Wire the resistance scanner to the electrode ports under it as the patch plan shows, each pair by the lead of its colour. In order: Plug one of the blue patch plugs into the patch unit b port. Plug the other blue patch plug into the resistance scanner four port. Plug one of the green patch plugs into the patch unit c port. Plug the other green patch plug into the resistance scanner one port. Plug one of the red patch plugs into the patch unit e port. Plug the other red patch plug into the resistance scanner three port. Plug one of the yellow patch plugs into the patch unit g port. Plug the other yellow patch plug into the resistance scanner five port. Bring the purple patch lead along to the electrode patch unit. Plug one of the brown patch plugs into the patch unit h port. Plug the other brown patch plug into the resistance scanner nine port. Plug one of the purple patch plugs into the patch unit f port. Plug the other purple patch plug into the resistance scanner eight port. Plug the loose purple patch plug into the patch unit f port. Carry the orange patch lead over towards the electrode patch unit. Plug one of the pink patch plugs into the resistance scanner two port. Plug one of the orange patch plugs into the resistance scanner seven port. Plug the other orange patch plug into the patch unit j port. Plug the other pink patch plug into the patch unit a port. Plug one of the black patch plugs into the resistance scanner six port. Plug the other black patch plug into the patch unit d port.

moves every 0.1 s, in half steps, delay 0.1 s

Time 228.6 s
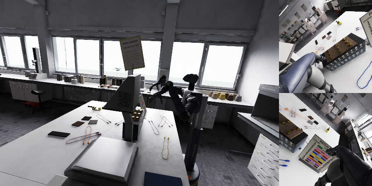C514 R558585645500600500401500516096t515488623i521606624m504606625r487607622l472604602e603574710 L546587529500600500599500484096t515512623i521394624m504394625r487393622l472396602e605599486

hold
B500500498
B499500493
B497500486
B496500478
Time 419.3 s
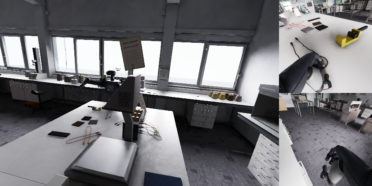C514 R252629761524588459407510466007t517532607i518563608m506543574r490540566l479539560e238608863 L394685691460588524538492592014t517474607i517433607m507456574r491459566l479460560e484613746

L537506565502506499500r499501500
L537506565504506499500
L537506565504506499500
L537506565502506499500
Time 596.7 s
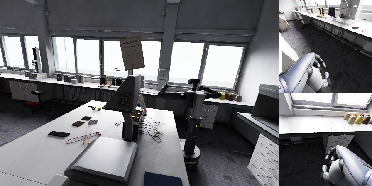C514 R797629835457588522562511578007t518531606i518563608m507543574r490540566l479539559e865608750 L621629800530588537587490452007t517468607i518437608m506456574r490460566l478461559e592610700

B576504547
B575504545
B574504545
B574504545
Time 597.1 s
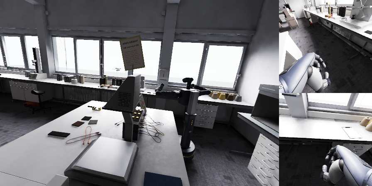C514 R768629876455588515550511586007t518531606i518563608m507543574r490540566l479539559e847608801 L599629814525588541593490466007t517468607i518437608m506456574r490460566l478461559e585610711

B573503544
B572503543
B571503543
B569503543
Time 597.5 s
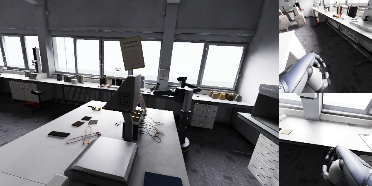C514 R735629910453588509537511592007t518531606i518563608m507543574r490540566l479539559e824608847 L576629825519588544597490479007t517468607i518437608m506456574r490460566l478461559e577610722

B568503541
B566503540
B564503538
B563502536
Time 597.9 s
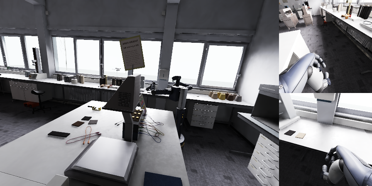C514 R700629937452588503525511596007t518531606i518563608m507543574r490540566l479539559e796608888 L554629832513588546599490492007t517468607i518437608m506456574r490460566l478461559e569610730

B561502535
B558502535
B556502534
B554502532
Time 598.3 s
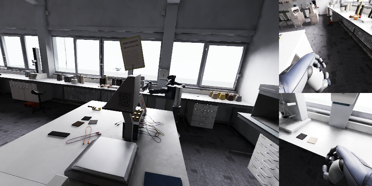C514 R667629958452588497514511599007t518531606i518563608m507543574r490540566l479539559e768608920 L534629837507588547599490503007t517468607i518437608m506456574r490460566l478461559e560610736

B551502530
B549501528
B546501526
B543501526
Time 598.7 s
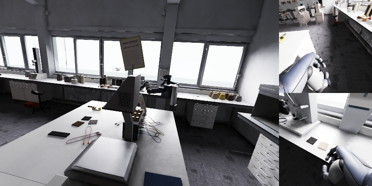C514 R638629972453588493504510599007t518531606i518563608m507543574r490540566l479539559e740608944 L516629838503588548599490513007t517468607i518437608m506456574r490460566l478461559e552610741

L501500499 B540501524
L502500499 B538501522
B535501520
B531501518
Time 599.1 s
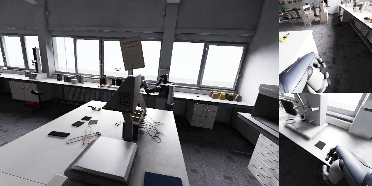C514 R613629980453588489496510599007t518531606i518563608m507543574r490540566l479539559e717608962 L502629838499588548597490521007t517468607i518437608m506456574r490460566l478461559e545610744

R504500499 L501498502 B528500515
B525500513
B522500512
R500498500 B518500512
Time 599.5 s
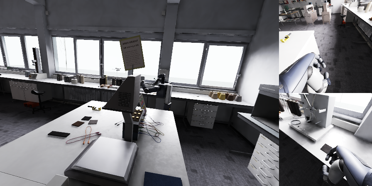C514 R597629986454588487491510599007t518531606i518563608m507543574r490540566l479539559e700608972 L493629838497588548596490525007t517468607i518437608m506456574r490460566l478461559e540610747

L501500497 B515500509
B511500508
B508500507
B505500505
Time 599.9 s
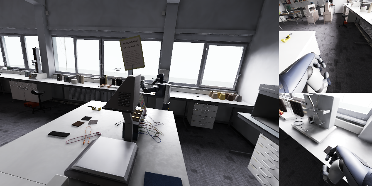C514 R588629988454588486489511599007t518531606i518563608m507543574r490540566l479539559e691608978 L488629838496588548596490527007t517468607i518437608m506456574r490460566l478461559e537610748

hold
B502500502
B505500503
B509500504
